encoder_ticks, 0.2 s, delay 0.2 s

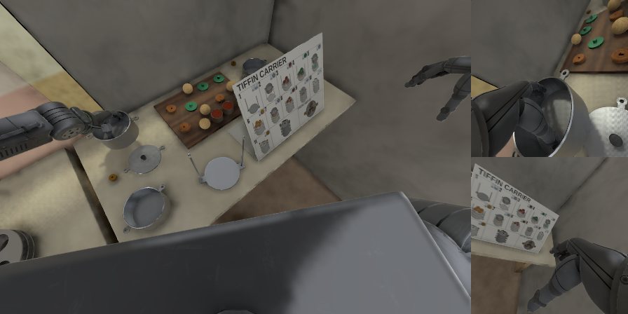R joints -66 63 94 126 91 -81 9, 322 -466 337, 0 0 -100, 100 0 0, 81, tips 13 -11 103, 18 89 104, 3 90 105, -11 90 102, -24 88 86. L joints 93 67 -119 102 52 -37 55, 541 334 110, 1 0 -100, -100 5 0, 81, tips 2 6 103, 18 -100 98, 3 -100 104, -8 -34 56, -18 -33 50. Torso joints 762. Base. Camera 115 -11 612, 45 -8 -89, -17 -98 0
1302,2764,3120,3485,3078,1126,2155,81,13,-11,103,18,89,104,3,90,105,-11,90,102,-24,88,86,3108,2810,695,3212,2635,1631,2678,81,2,6,103,18,-100,98,3,-100,104,-8,-34,56,-18,-33,50,762,0,0,2048

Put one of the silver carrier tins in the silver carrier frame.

1302,2763,3119,3485,3077,1127,2155,81,13,-11,103,18,89,104,3,90,105,-11,90,102,-24,88,86,3194,2825,758,3450,2651,1431,2746,81,4,29,91,19,-105,95,2,-117,94,-8,-34,56,-18,-33,49,762,0,0,2048
